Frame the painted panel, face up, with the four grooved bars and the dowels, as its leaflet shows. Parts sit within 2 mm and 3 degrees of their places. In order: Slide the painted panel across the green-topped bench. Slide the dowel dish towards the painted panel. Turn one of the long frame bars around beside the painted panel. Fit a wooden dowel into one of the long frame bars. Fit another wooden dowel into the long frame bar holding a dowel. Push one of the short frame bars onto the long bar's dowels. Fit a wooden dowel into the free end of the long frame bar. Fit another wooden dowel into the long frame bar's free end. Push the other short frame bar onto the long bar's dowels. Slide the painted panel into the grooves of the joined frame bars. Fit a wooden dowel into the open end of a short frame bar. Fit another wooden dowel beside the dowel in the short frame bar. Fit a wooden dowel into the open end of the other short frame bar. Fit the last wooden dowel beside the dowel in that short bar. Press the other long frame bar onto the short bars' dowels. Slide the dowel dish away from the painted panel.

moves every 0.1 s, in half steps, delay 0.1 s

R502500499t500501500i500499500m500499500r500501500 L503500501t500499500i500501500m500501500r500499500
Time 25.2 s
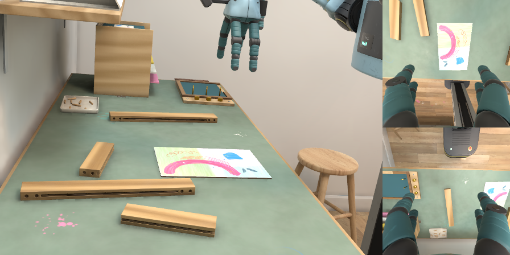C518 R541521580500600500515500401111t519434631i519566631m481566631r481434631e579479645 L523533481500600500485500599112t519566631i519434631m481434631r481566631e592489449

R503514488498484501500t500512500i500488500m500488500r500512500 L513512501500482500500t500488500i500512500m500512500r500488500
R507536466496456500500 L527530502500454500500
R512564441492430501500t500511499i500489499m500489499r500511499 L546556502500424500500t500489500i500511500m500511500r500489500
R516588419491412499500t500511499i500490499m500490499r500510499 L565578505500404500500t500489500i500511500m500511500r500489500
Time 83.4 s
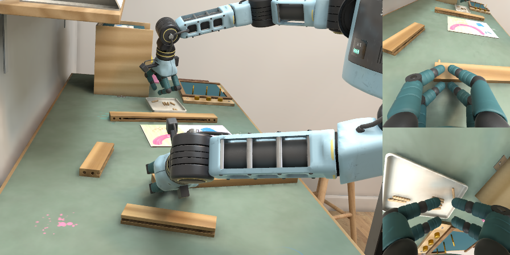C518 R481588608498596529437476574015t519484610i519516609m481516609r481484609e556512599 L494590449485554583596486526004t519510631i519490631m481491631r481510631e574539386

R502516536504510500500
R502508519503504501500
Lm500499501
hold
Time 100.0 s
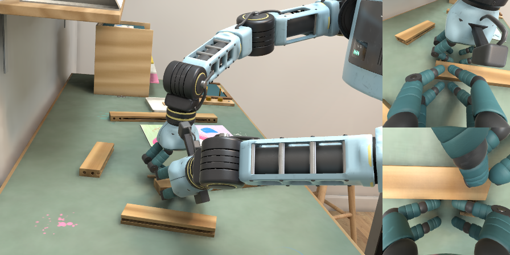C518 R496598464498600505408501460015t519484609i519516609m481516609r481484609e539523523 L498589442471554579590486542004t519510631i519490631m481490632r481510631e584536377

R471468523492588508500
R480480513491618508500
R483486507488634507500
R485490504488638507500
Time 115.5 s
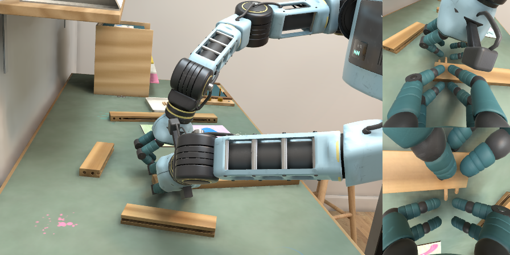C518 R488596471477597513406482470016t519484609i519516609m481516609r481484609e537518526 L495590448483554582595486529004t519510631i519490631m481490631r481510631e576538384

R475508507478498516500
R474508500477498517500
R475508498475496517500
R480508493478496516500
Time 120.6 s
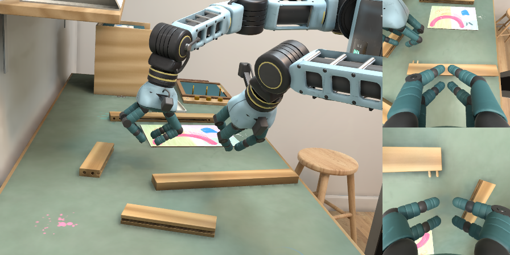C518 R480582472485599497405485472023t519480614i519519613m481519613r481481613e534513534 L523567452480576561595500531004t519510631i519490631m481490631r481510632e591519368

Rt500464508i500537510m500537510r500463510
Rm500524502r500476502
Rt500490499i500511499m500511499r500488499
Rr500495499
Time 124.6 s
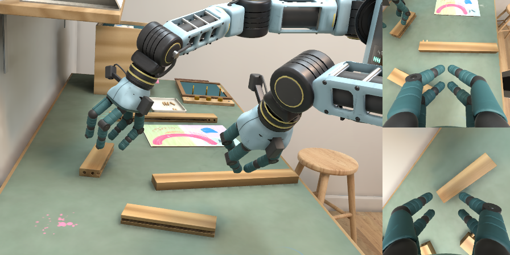C518 R460578463458591499564531570047t519467631i519531631m481532631r481468631e534513520 L525567427480576561595500531004t519510631i519490631m481490631r481510632e593519342

R460502534441614514500
R462504534438612513500
R464504533436612514500
R463504531435610515500
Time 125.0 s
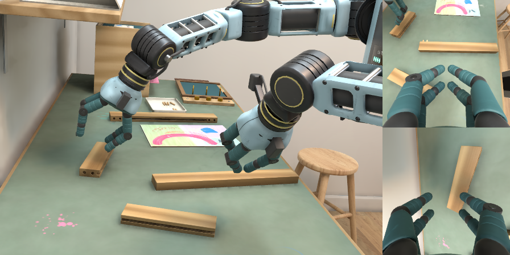C518 R453578468451587500587549509049t519467631i519532631m481533631r481467631e534516521 L525567427480576561595500531004t519510631i519490631m481490631r481510632e593519342

R467506529432608514500
R469506529430606515500
R472506527428606515500
R475506524426604514500
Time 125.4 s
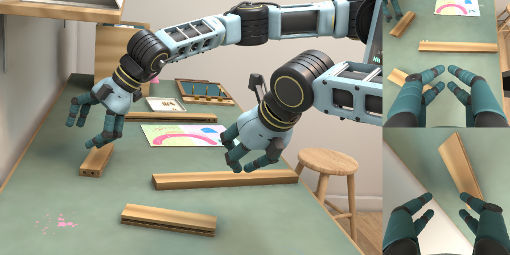C518 R447579473445583500568546443049t519467631i519532631m481533631r481467631e535519522 L525567427480576561595500531004t519510631i519490631m481490631r481510632e593519342

R478506520426602514500e504520500
R480510519429594513500e506518499
R481512517438580513500e505516496
R488510514456554510500
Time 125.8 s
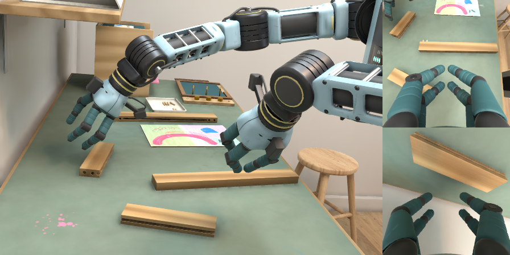C518 R443580476439579501522518404049t519467631i519532631m481533631r481467631e535522523 L525567427480576561595500531004t519510631i519490631m481490631r481510632e593519342

R495506509475530507500
hold
hold
R503498501
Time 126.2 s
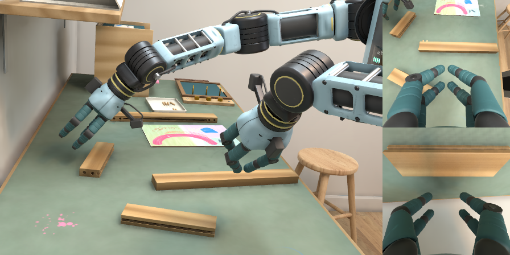C518 R441582478436577501499500400049t519467631i519532631m481533631r481467631e536524524 L525567427480576561595500531004t519510631i519490631m481490631r481510632e593519342

hold
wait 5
R506512498
R509524496502500499500
R509532496
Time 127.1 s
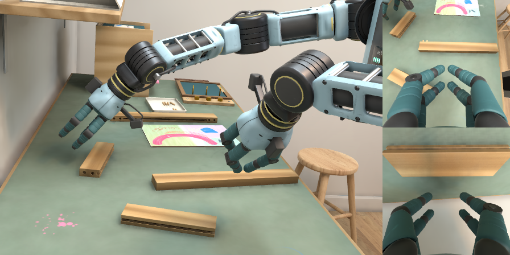C518 R441582478436576501498500400049t519467631i519532631m481533631r481467631e536524524 L525567427480576561595500531004t519510631i519490631m481490631r481510632e593519342

R508532499
R504530500
R503526503
R507518501
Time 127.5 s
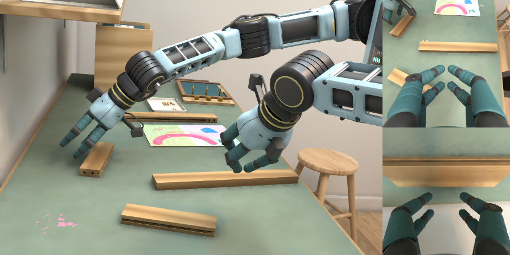C518 R442587477436577502498500400049t519467631i519532631m481533631r481467631e536526522 L525567427480576561595500531004t519510631i519490631m481490631r481510632e593519342

R512510502
R516502502498498501500
R521500504498496501500
R532498504500490500500
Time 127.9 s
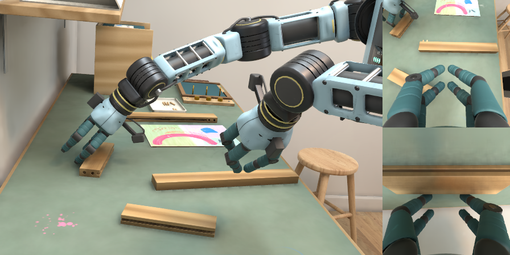C518 R443590477436577502498500400049t519467631i519532631m481533631r481467631e537527522 L525567427480576561595500531004t519510631i519490631m481490631r481510632e593519342

R544498507500484500500
R565498509500478500500
R582500513499474498500
R593500514499470498500
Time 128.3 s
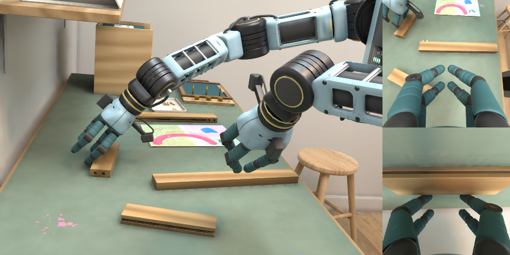C518 R449590477436576497505500400049t519467631i519533631m481533631r481467631e537527531 L525567427480576561595500531004t519510631i519490631m481490631r481510632e593519342

R596500516499468498500
R586500513500470500500e525492579
R575500512500474500500e523492564
R555500507500480500500e516490543
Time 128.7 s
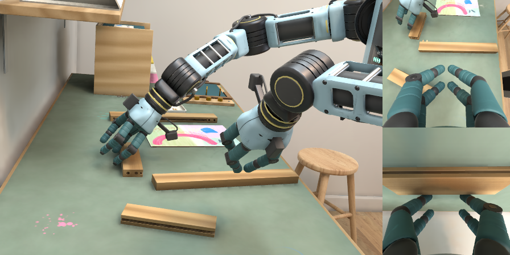C518 R463590479437576487521500402049t519467631i519533631m481533631r481467631e541527546 L525567427480576561595500531004t519510631i519490631m481490631r481510632e593519342

R539500505499486498500
R519496503
R504488500
R497464499
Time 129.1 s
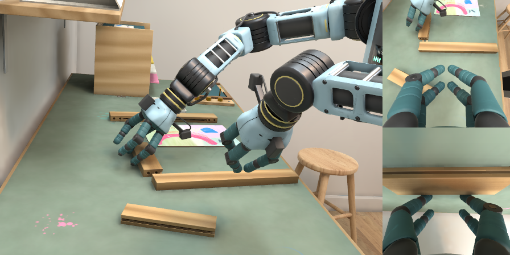C518 R470590480438576481529500404049t519467631i519533631m481533631r481467631e543525552 L525567427480576561595500531004t519510631i519490631m481490631r481510632e593519342

R497444499
R500448500
R503466501
hold
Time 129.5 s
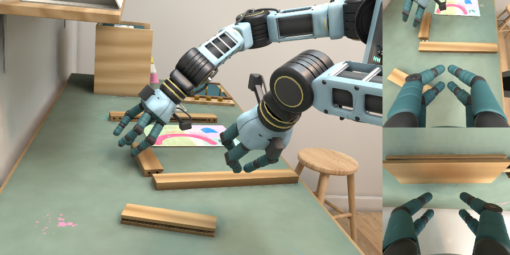C518 R469583479439577481530500405049t519467631i519533631m481533631r481467631e543523553 L525567427480576561595500531004t519510631i519490631m481490631r481510632e593519342

hold
hold
hold
R506486493517480495500t500494500i500507500m500506500r500494500 L475508493511500500500
R512476482537460489500 L445520484521500498500
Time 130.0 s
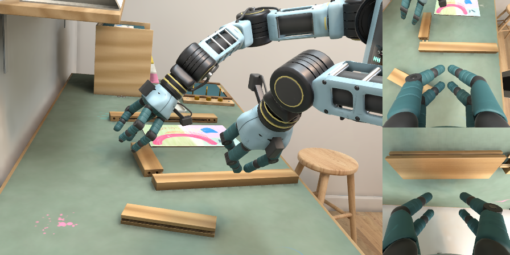C518 R469582479439577481530500405049t519467631i519533631m481533631r481467631e543522553 L525567427480576561595500531004t519510631i519490631m481490631r481510632e593519342

R519472468551438482500i500505500 L412534477529500496500
R524478455560424477500 L392542472533498497500
R531484445560414472500i500501500 L390546471533498497500
R536490441557408471500r500499500 L399548473532498497500
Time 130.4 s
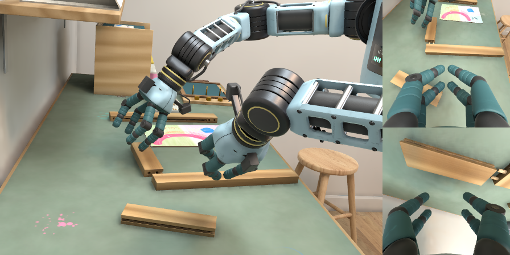C518 R472579476450585484554517418060t519461631i519538631m481538631r481462631e539517548 L514571424482568571595494530004t519510631i519490631m481490631r481510632e588523346

R539498440552404469500 L419548478527498497500
R540504437547400467500 L439546485522498499500
R538508440540398466500 L461534491515498500500
R535512444534398464500 L481520497
